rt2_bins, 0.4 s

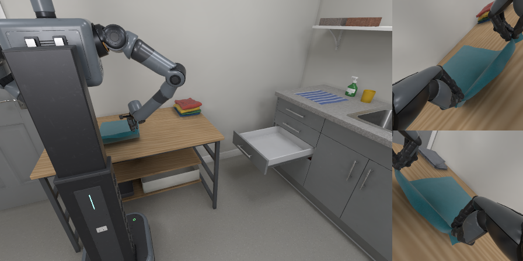R 320 -219 893, 6 0 -100, 98 20 6, 0, tips 16 33 123, 23 47 124, 6 49 125, -13 48 121. L 321 6 893, 5 -3 -100, -95 30 -5, 0, tips 13 -43 122, 23 -43 122, 6 -55 126, -13 -48 121. Base. Camera -920 -238 1515, 83 -28 -48, -33 -94 -1

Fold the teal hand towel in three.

0 133 127 130 128 128 128 255 128 128 128 128 128 128 128 128 128 128 128 128 133 128 130 128 128 128 255 128 128 128 128 128 128 128 128 128 128 128 128 128 128 128
